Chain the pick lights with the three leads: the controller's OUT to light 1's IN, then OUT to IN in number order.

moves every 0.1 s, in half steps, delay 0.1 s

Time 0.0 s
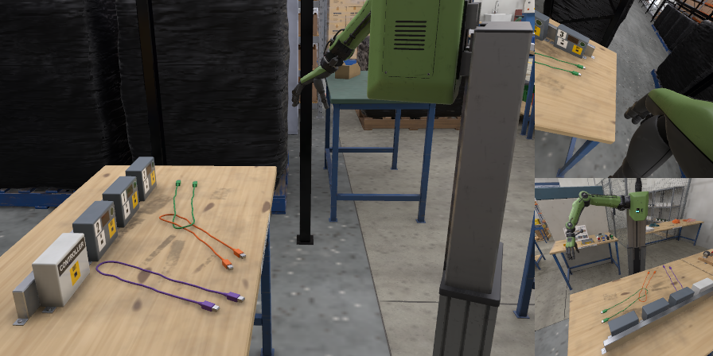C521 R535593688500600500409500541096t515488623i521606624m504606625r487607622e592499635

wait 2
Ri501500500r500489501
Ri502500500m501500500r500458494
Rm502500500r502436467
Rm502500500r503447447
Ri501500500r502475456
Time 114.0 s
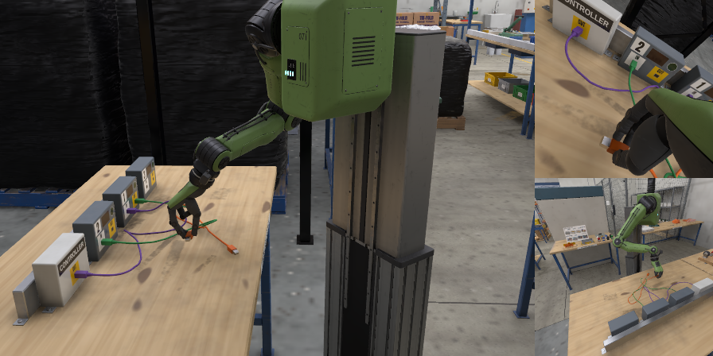C521 R443646549515599494406516529010t514533624i525557626m507559625r490542556e508581599

R456498537506556501500
R460498537505556503500
R461498536507558504500
R461500536507558504500
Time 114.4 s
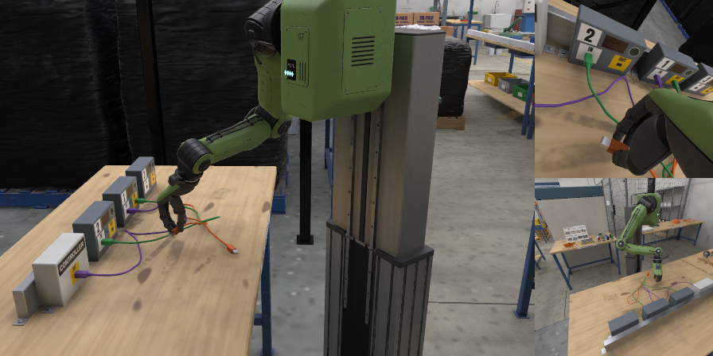C521 R435646555512599493423513562010t514533624i525557626m507559625r490542556e502583597

R464500535506556506500
R467500534507556508500
R469498535507556508500
R471498534508556509500t505527489r500501499
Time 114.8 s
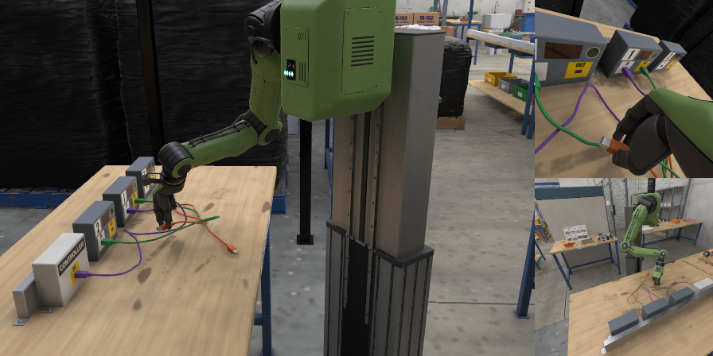C521 R427647562504600494455507589010t514533624i525557626m507559625r490542556e494587592

R471498532507556511500
R469498531508554514500
R467498530508554514500
R468496528508550514500
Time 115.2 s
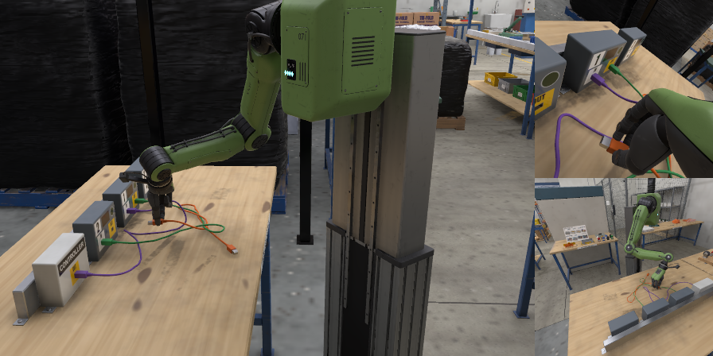C521 R419647570492600501500499600010t515533624i525557626m507559625r490543555e484590585

R480498519507532508500
hold
hold
hold
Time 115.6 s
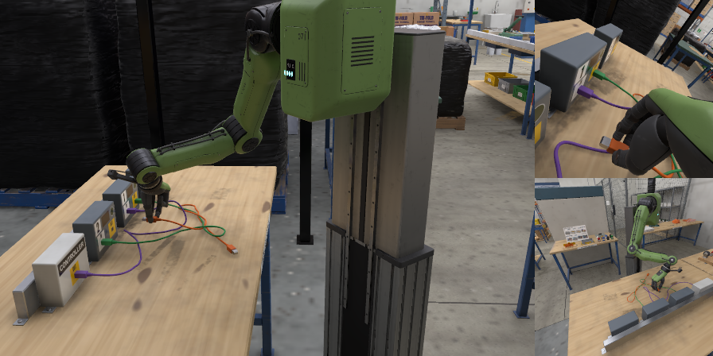C521 R417646573489599506515496599010t515533624i525557626m507559625r490543555e481590582

R500498500
hold
R498498499
hold
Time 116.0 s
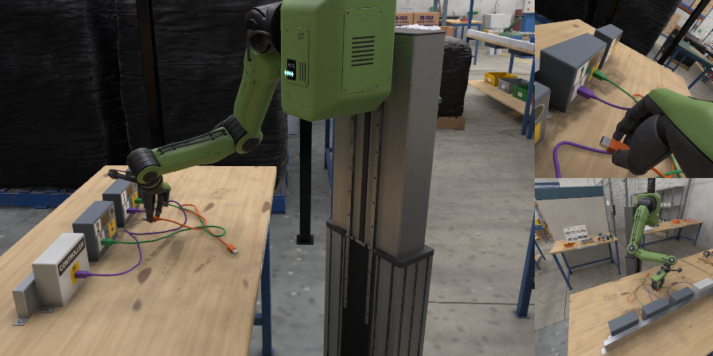C521 R417646573489599506514496599010t515533624i525557626m507559625r490543555e481590583

hold
R500500500
hold
B500500501
B500500510
B500500523
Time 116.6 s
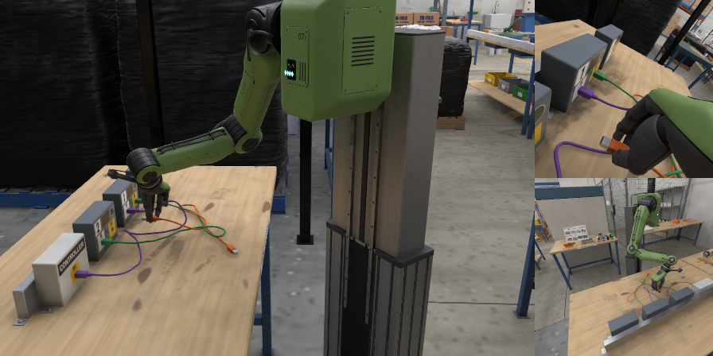C521 R416646572489599505513496599010t515533624i525557626m507559625r490543555e480590582

B500500531
B500500525
hold
hold
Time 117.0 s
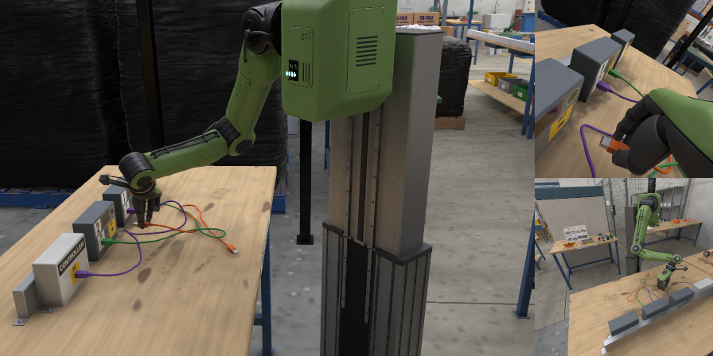C521 R412646563489599505507496600010t515533624i525557626m507559625r490543555e476590578

hold
hold
hold
hold
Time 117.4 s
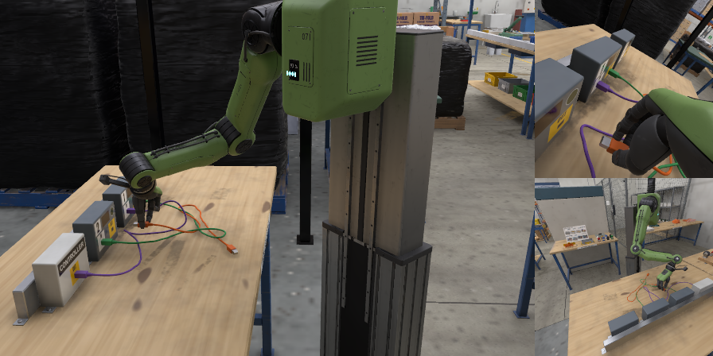C521 R413646563489599505507496600010t515533624i525557626m507559625r490543555e476590578

R476512501499504497500
R452522504499508494500
R445520504
R455510503498504499500t506528488
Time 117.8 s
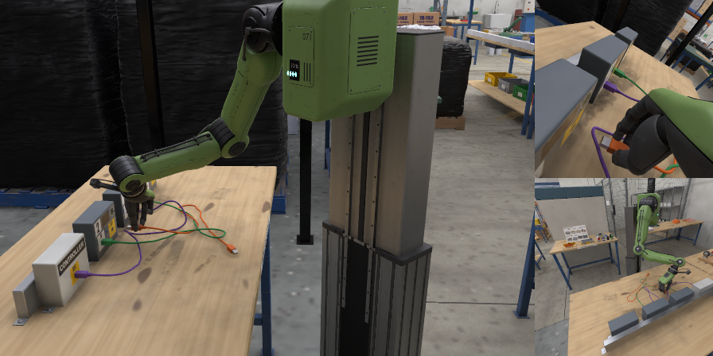C521 R405650564492600504510496599010t515533624i525557626m507559625r490543555e470590572

R474502502
hold
hold
hold
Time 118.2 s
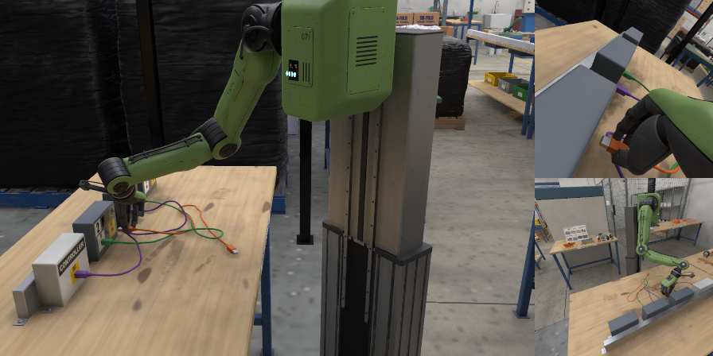C521 R402650564491600504512497599010t516533624i525557626m507559625r490543555e467590571

hold
R490500501
R482500502500498500500
R481500504
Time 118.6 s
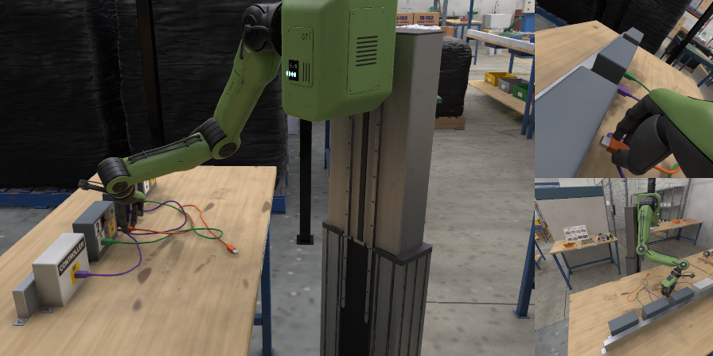C521 R400650564491600504511497599010t516533624i525557626m507559625r490543555e466590570

R484500502
R488498499500500500500
R490498501
R490500501500500500500
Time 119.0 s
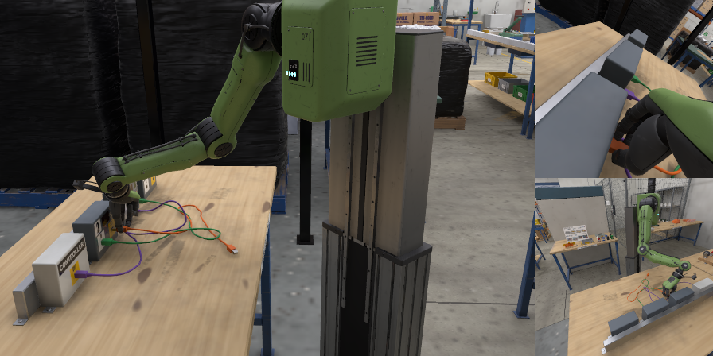C521 R397650565492600504511497599010t516533624i525557626m507559625r490543555e464589569

R491500499
R493500500
R494500501500500500500
hold
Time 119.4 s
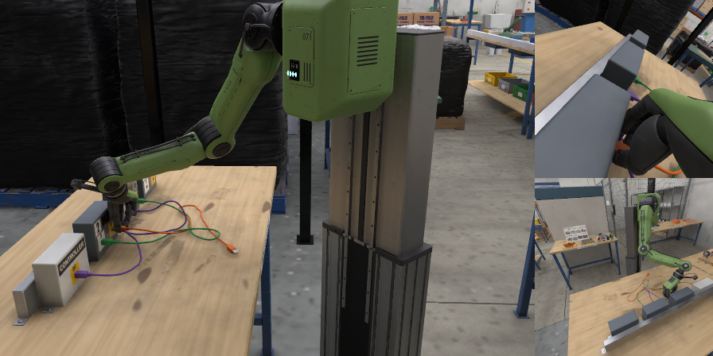C521 R396650565492600503511497599010t515533624i525557626m507559625r490543555e463589568

hold
R493498500
R489498498
R485498497
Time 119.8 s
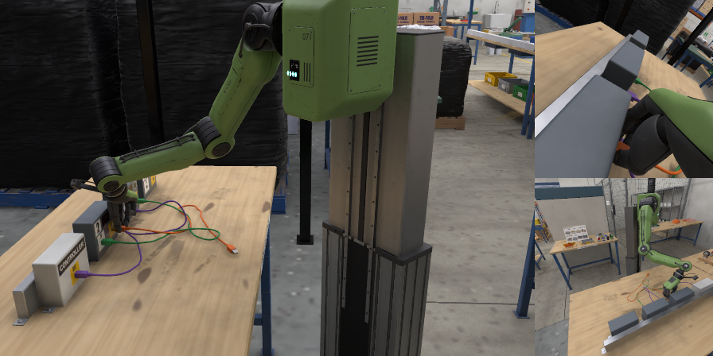C521 R396650565492600503511497599010t515533624i525557626m507559625r490543555e463589568

R485498497
R488498497499500502500
hold
Ri496484493
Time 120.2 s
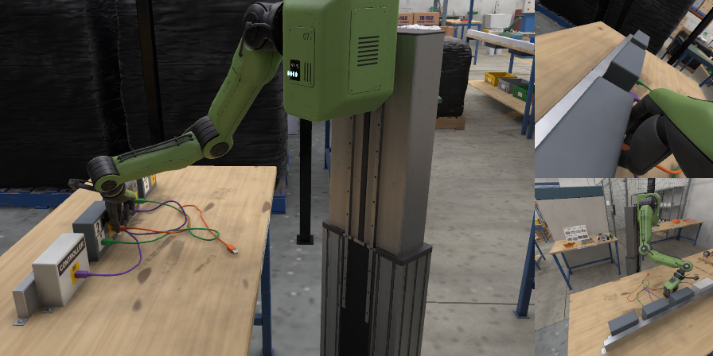C521 R395650565493600503511498599010t514533624i525557626m507559625r490543555e462588567

hold
Rt506521492i496488495m499491496
R492500497t502507498i499496499m500497499
R494500498t500499500i500501500m500501500
R500500500t500498500i501502500m500502500
R503502499t500497500i501503500m500503500
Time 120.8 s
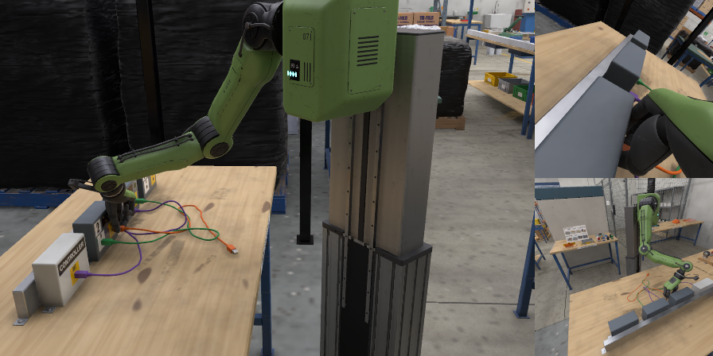C521 R395650565492600503511498599013t513531624i525559626m507560625r490543555e462589568

R504502501t501496500i500504500m500504500
R506500499501504503500t501495500i500508500m500506500r500498504
R508500498501510506500t501497500i499506499m500504500r500497506
R512502496500514507500t501505500i499493499m500495500r500497510
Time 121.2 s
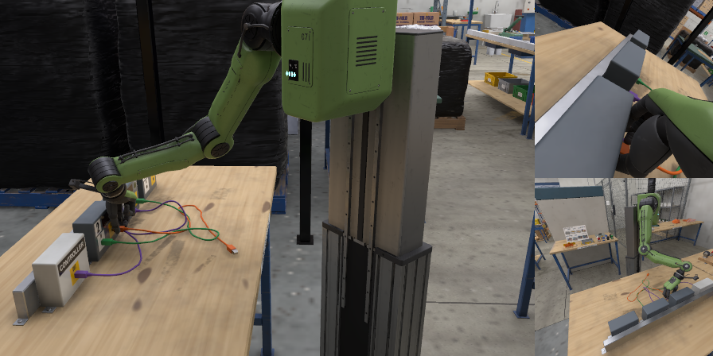C521 R395650565491600503512498599021t514528624i525563626m506564625r490543556e463589568

R513504494501518510500t501506500i499494500m500495500
R514502497501518510500m500495500
R508502498500512507500t500504500m500495500
Rt500504500m500495500
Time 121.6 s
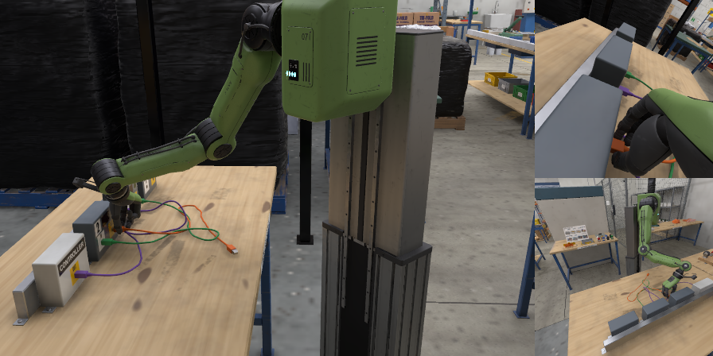C521 R398650564484599505525499597014t515532624i524560626m506561625r490540566e465590568

R501500498500500500500t500501500m500495500
Rt501505499i499496499m500498499
Rt502516494i498491497m499493496r500501498
Rt503526489i498487495m499489493r500500497
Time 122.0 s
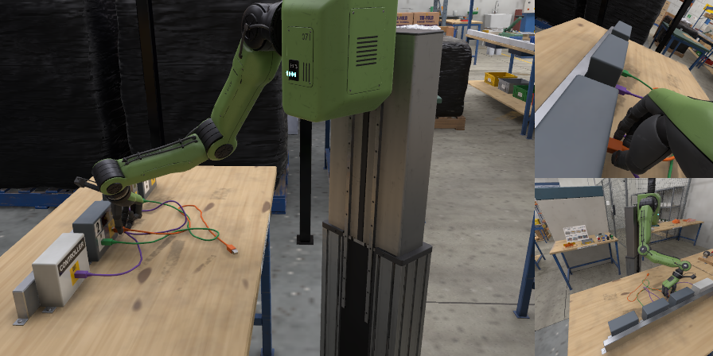C521 R398650564484599505526499597011t515532625i524559625m507558626r490540566e465590568

R494498498t503528488i498485494m499487493
R487498498498500499500r500500497
R481498497498500499500r500500497
R476496496i497486495
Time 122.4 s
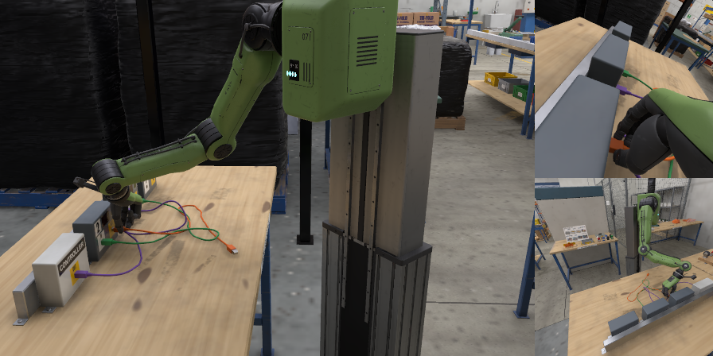C521 R397650564485599505526499597008t514535624i524558625m507558625r490540562e463590567

R472496496497500501500r500500497
R468498493497498501500
R468496493497498501500
R465494491496498502500i497485494m499486494r500501498
